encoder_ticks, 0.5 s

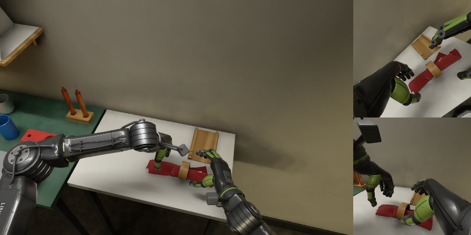R joints 61 58 -61 120 -140 37 -96, 527 -104 963, 28 69 -66, 93 -3 36, 80, tips 15 -1 125, 21 94 125, 4 95 125, -13 95 121, -28 96 107. L joints 95 19 -81 88 71 -87 63, 534 14 945, -18 -1 -98, -98 9 18, 50, tips 15 -14 125, 21 -80 125, 4 -79 126, -12 -80 121, -28 -82 109. Torso joints 317. Base. Camera 127 -118 1666, 63 14 -76, 26 -97 3
2746,2707,1352,3419,460,2469,951,80,15,-1,125,21,94,125,4,95,125,-13,95,121,-28,96,107,3126,2263,1121,3045,2851,1057,2769,50,15,-14,125,21,-80,125,4,-79,126,-12,-80,121,-28,-82,109,317,0,0,2048

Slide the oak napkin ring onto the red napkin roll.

2801,2801,1366,3459,598,2461,897,80,15,-1,125,20,94,126,4,95,126,-13,95,121,-28,96,107,3150,2360,1134,3201,2790,1065,2797,50,15,-15,124,21,-79,125,4,-80,125,-13,-79,121,-27,-82,109,317,0,0,2048
